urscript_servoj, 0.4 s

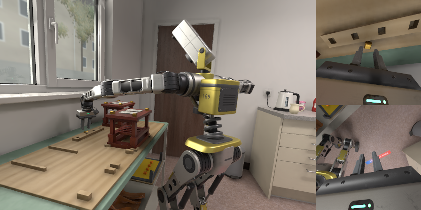R joints 98 87 -81 129 -78 103 18, 300 -341 241, 0 1 -100, 42 -91 0, 22. L joints 75 55 -88 45 89 -67 10, 535 538 54, 16 6 -99, -34 94 0, 30. Torso joints 378. Base. Camera -543 642 357, 85 -52 -13, -52 -85 5
servoj([1.7113, 1.5265, -1.4071, 2.2557, -1.3662, 1.7961, 0.3168]) # right
rq_move(204) # right
servoj([1.3073, 0.9661, -1.5283, 0.7915, 1.5523, -1.1737, 0.1750]) # left
rq_move(185) # left
set_torso([0.378])
set_base([0.000, 0.000, 0.0000])

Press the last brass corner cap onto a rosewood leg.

servoj([1.3053, 0.9665, -1.5269, 0.7923, 1.5513, -1.1708, 0.1744]) # left
rq_move(197) # left
set_base([0.000, 0.000, 0.0002])
